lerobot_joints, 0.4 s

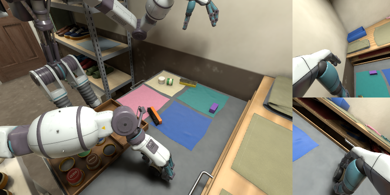R joints 46 37 -52 98 16 -66 55, 701 -174 37, 0 0 -100, 100 -7 0, 66, tips 21 15 153, 30 101 155, 5 101 155. L joints 36 44 5 126 32 -96 29, 634 427 420, 17 4 -98, -96 -22 -18, 119, tips 21 14 152, 30 -130 154, 6 -130 154. Torso joints 526. Base. Camera 804 -412 606, -39 66 -64, 87 50 -2
{"right_j1.pos": 45.7, "right_j2.pos": 37.5, "right_j3.pos": -52.0, "right_j4.pos": 98.1, "right_j5.pos": 16.2, "right_j6.pos": -65.9, "right_j7.pos": 55.5, "right_grip.pos": 56, "right_thumb_x.pos": 21.1, "right_thumb_y.pos": 14.5, "right_thumb_z.pos": 153.1, "right_index_x.pos": 30.1, "right_index_y.pos": 101.0, "right_index_z.pos": 154.6, "right_middle_x.pos": 5.5, "right_middle_y.pos": 101.2, "right_middle_z.pos": 154.7, "left_j1.pos": 35.8, "left_j2.pos": 44.3, "left_j3.pos": 4.9, "left_j4.pos": 125.5, "left_j5.pos": 32.2, "left_j6.pos": -96.4, "left_j7.pos": 29.0, "left_grip.pos": 100, "left_thumb_x.pos": 21.4, "left_thumb_y.pos": 13.5, "left_thumb_z.pos": 151.9, "left_index_x.pos": 29.9, "left_index_y.pos": -129.6, "left_index_z.pos": 153.6, "left_middle_x.pos": 5.8, "left_middle_y.pos": -130.1, "left_middle_z.pos": 154.5, "t1.pos": 526.5, "forward.pos": 0.0, "left.pos": 0.0, "turn_left.pos": 0.0}

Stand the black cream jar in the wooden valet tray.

{"right_j1.pos": 49.9, "right_j2.pos": 32.1, "right_j3.pos": -58.2, "right_j4.pos": 95.8, "right_j5.pos": 5.7, "right_j6.pos": -80.3, "right_j7.pos": 52.3, "right_grip.pos": 56, "right_thumb_x.pos": 21.0, "right_thumb_y.pos": 14.7, "right_thumb_z.pos": 153.1, "right_index_x.pos": 30.0, "right_index_y.pos": 101.1, "right_index_z.pos": 154.6, "right_middle_x.pos": 5.5, "right_middle_y.pos": 101.4, "right_middle_z.pos": 154.8, "left_j1.pos": 35.7, "left_j2.pos": 44.2, "left_j3.pos": 5.0, "left_j4.pos": 125.5, "left_j5.pos": 32.2, "left_j6.pos": -96.4, "left_j7.pos": 28.9, "left_grip.pos": 100, "left_thumb_x.pos": 21.4, "left_thumb_y.pos": 13.5, "left_thumb_z.pos": 151.9, "left_index_x.pos": 30.0, "left_index_y.pos": -129.6, "left_index_z.pos": 153.6, "left_middle_x.pos": 5.8, "left_middle_y.pos": -130.1, "left_middle_z.pos": 154.5, "t1.pos": 526.5, "forward.pos": -0.1, "left.pos": 0.0, "turn_left.pos": 0.0}
